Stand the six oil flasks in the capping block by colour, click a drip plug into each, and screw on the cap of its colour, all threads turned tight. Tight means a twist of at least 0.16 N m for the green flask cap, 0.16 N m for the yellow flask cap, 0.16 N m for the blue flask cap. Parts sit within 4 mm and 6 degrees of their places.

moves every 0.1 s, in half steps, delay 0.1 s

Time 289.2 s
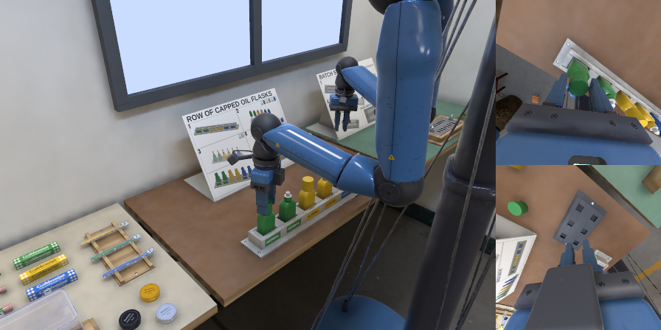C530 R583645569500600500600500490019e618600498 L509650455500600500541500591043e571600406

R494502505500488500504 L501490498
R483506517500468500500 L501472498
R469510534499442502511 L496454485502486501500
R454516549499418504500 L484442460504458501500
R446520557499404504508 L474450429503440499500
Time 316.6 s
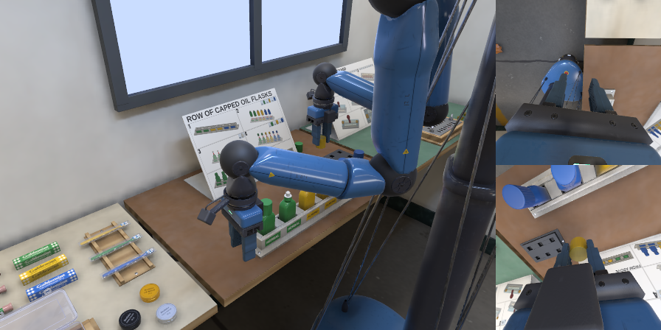C530 R559640529501600499422501437032e632599502 L493645407500600500449500586043e571600415

R494488382498410503500
R494498389499416502500
R495508402499426502500
R496512429499446502500
R498510457499468502500
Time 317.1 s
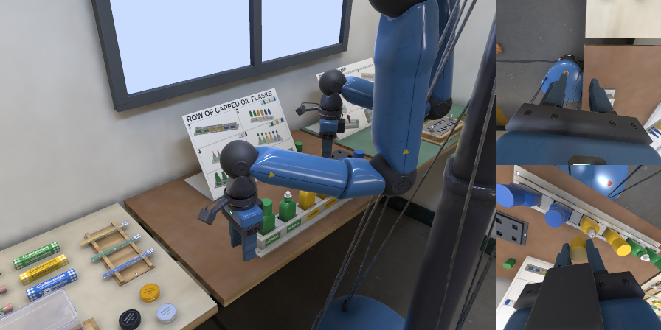C530 R557638502500600500483501401032e634598511 L494645407500600500449500586043e571600415

R499506480498486499500
hold
R499500497500498500500
hold
R500498500
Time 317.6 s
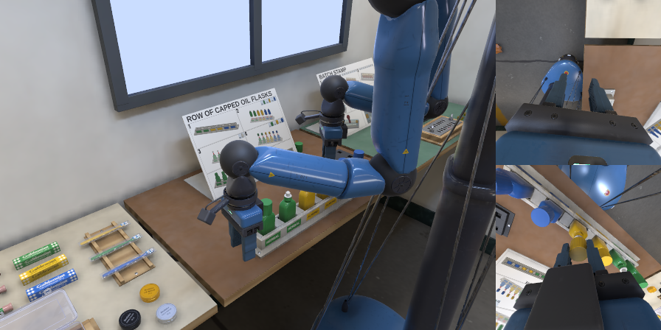C530 R557640496500600500498500400032e633599513 L493645407500600500449500586043e571600415

hold
hold
hold
R499508502
R499518502
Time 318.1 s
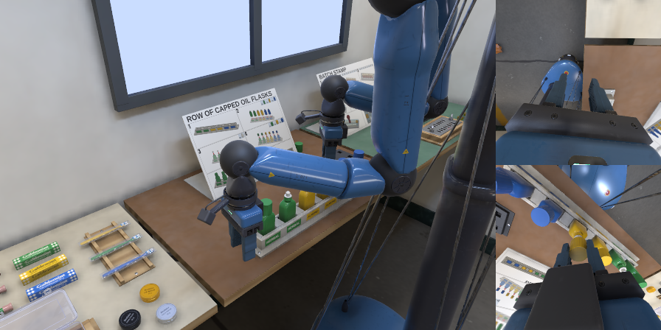C530 R557640496500600500499500400032e633599513 L493645407500600500449500586043e571600415

R499526502
R499530502
R500528500
R500522500
R500516500499500502500
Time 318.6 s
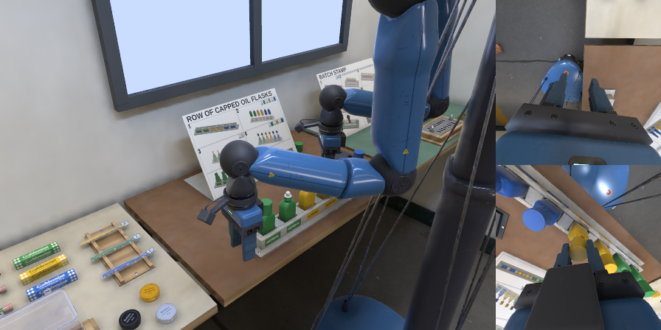C530 R557647496500600500499500400032e634598513 L493645407500600500449500586043e571600415

R500510500499510502500
R500506500500550500500
R500506500500594500500
R500506500500614500500
R500506500500618500500
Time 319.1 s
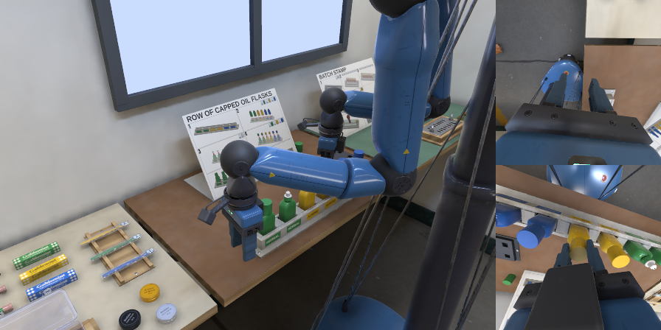C530 R557648496500600500453500412032e634598513 L494645407500600500449500586043e571600415

R500506500500618500500
R502506501500618500500
R502506501500620500500
R502506501500620500500
R502506501500618500500
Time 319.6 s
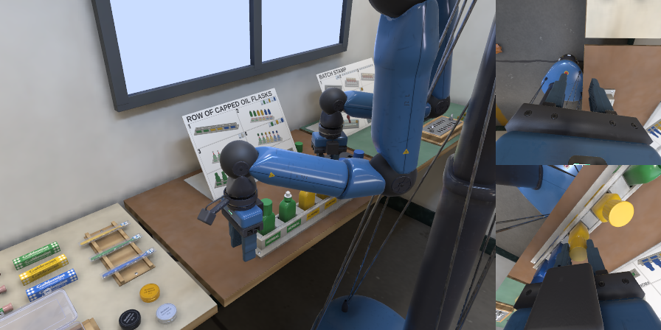C530 R557648496500600500401500516032e634598513 L494645407500600500449500586043e571600415

R502506501498618499500
R502506501498618499500
R502506501500618500500
R502506501500620500500
R502506501500620500500
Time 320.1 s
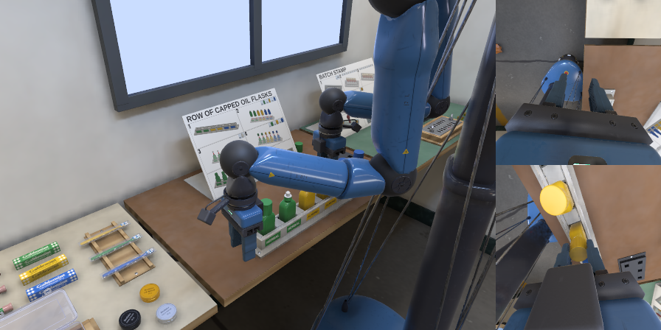C530 R556649496500600500460500592032e634598513 L493645407500600500449500586043e571600415

R502506501500618500500
R502506501500618500500
R502506501500618500500
R502506501500620500500
R502506501500620500500
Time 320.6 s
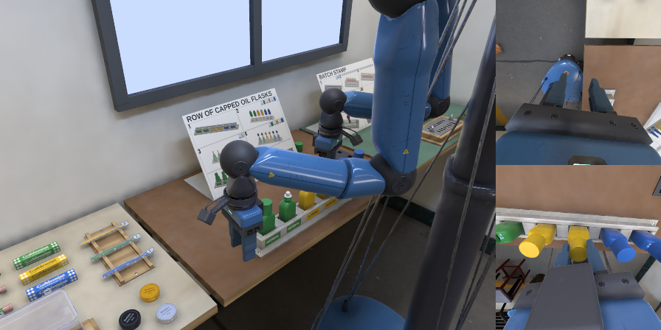C530 R556649496499600500566500576032e634598513 L494645407500600500449500586043e571600415

R502506501500618500500
R502506501500618500500
R503506499498620499500
R501506498498620499500
R501506498501618498500
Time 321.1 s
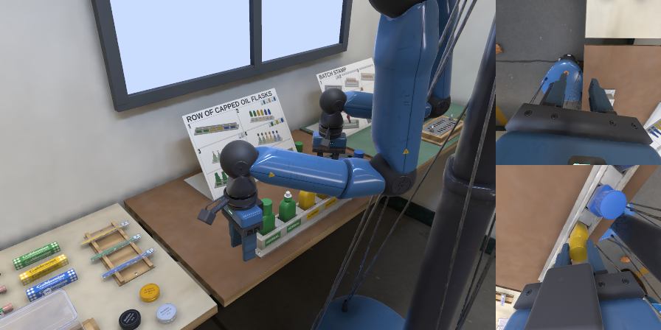C530 R557649496499600500596501473032e635598513 L494645407500600500449500586043e571600415

R500506500500618500500
R502506501500610500500
R500506500500570500500
hold
hold
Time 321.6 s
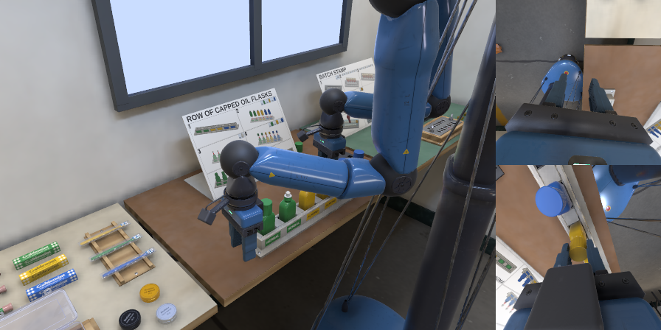C530 R557649496499600500543500410032e635598513 L494645407500600500449500586043e571600415

hold
R500506500498502499510
R500506500500502500508
R500506500500500500500
hold
R500498500500474500500
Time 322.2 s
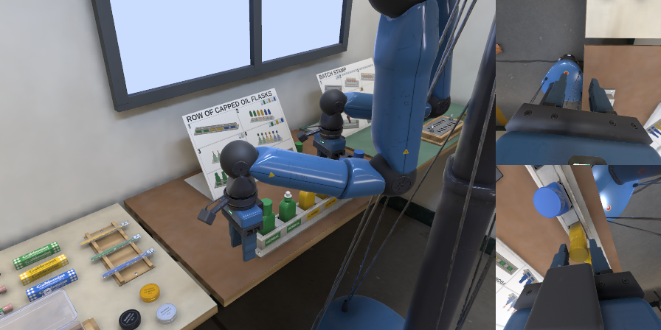C530 R557650496500600500542500409040e635598513 L494645407500600500449500586043e571600415

R500494500500426500500
R500494500500394500500
R500498500500384500500
R500500500500382500500
R500500500500382500500
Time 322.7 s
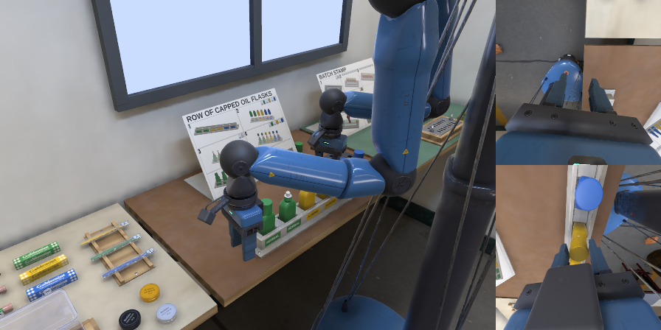C530 R556649496500600500591500458040e634598513 L493645407500600500449500586043e571600415

R500500500500384500500
R502500501500384500500
R502500501500382500500
R500498500500382500500
R500498500500384500500
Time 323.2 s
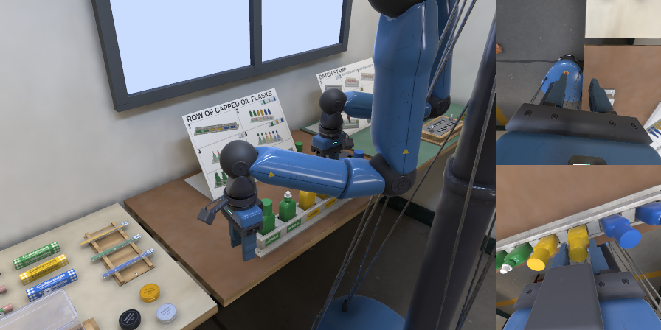C530 R557649496500600500577500564040e635598513 L493645407500600500449500586043e571600415

R500500500500382500500
R500500500500382500500
R500500500500384500500
R500500500500384500500
R501500498500384500500
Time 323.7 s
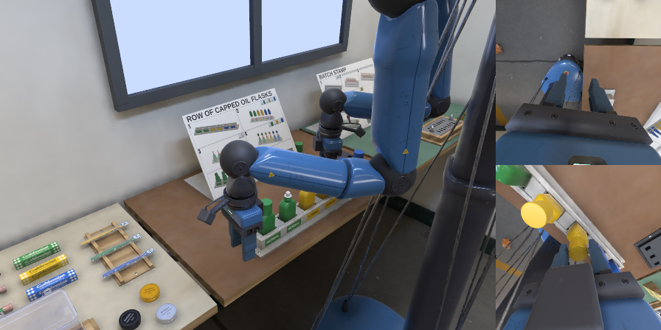C530 R557649496500600500476500597040e635598513 L493645407500600500449500586043e571600415

R501500498500382500500
R500500500500382500500
R500500500500384500500
R500500500500384500500
R500500500500382500500
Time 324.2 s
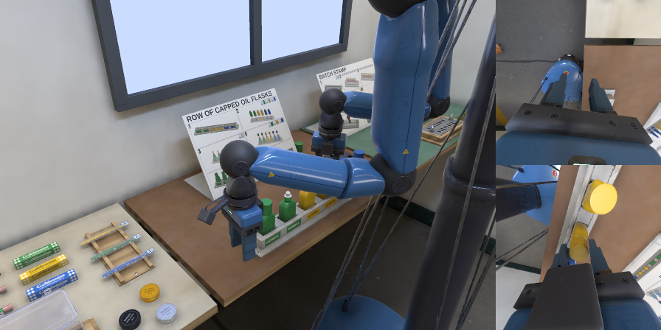C530 R557649496500600500402500521040e634598513 L493645407500600500449500586043e571600415

R500500500499382502500
R500500500499382502500
R500498500500384500500
R500498500502384501500
R500500500500382500500
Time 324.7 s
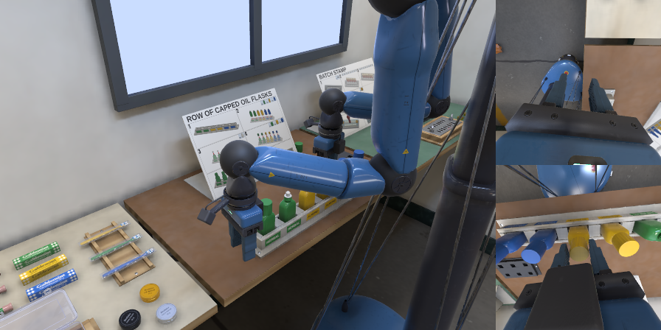C530 R557649496500600500448500415040e634598513 L493645407500600500449500586043e571600415

R500500500500408500483
R500500500499458502500
hold
R502500501500500500500
hold
